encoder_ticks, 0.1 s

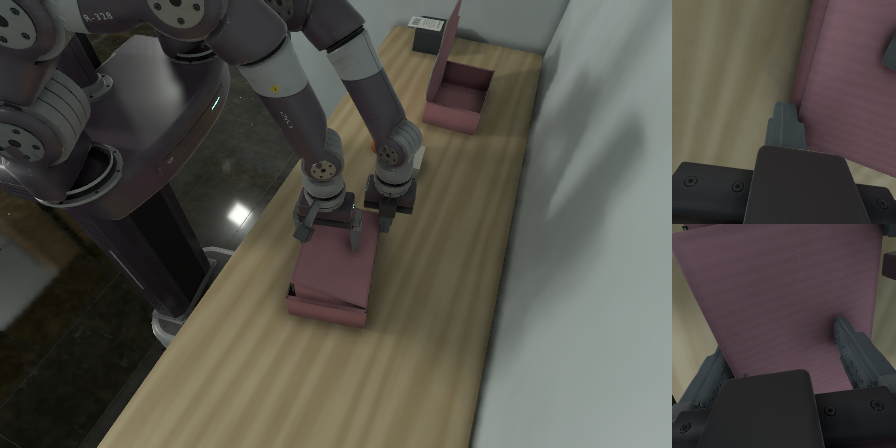R joints -19 29 44 85 -2 19 -73, 420 -71 97, 4 0 -100, 100 6 4, 94. L joints -20 56 28 58 0 38 -67, 520 18 66, 1 -1 -100, -100 -6 -1, 0. Torso joints 765. Base. Camera 540 -480 714, -15 58 -80, 97 26 0
1837,2377,2554,3017,2028,2264,1218,94,1818,2684,2366,2706,2051,2476,1288,0,765,0,0,2048

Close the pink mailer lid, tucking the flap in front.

1845,2434,2532,2976,2069,2333,1171,94,1819,2689,2362,2701,2052,2482,1285,0,764,0,0,2048
